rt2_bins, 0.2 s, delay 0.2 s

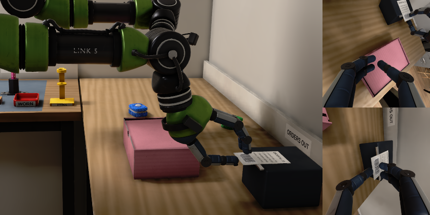R 580 -193 88, 82 -2 -58, 58 -2 82, 14, tips 0 -16 146, 12 15 147, -12 16 147. L 517 66 132, 16 -50 -85, -55 -76 34, 4, tips 0 11 146, 12 -10 147, -12 -10 147. Base. Camera 275 -1004 410, 19 94 -27, 98 -18 4

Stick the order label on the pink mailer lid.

0 128 128 128 128 128 128 255 128 131 128 128 124 128 128 125 128 128 128 128 128 128 128 248 128 128 128 128 128 128 128 128 128 128 128 128
